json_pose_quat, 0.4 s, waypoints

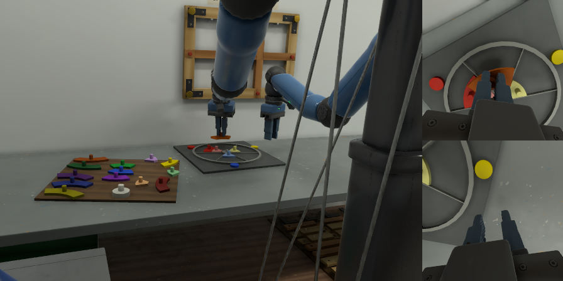R 617 -177 77, 0 0 -100, 46 -89 0, 28. L 707 -12 78, 16 -12 -98, -58 -81 0, 10. Base. Camera -569 533 409, 90 -35 -26, -36 -93 4
{"right": {"position": [0.617, -0.177, 0.077], "rotation": [0.001, -0.971, -0.238, 0.001], "gripper": 0.028}, "left": {"position": [0.707, -0.012, 0.078], "rotation": [0.032, 0.947, -0.303, 0.096], "gripper": 0.010}, "base": [0.000, 0.000, 0.000]}

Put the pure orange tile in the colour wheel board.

{"left": {"position": [0.709, -0.024, 0.061], "rotation": [0.040, 0.924, -0.369, 0.095], "gripper": 0.000}}
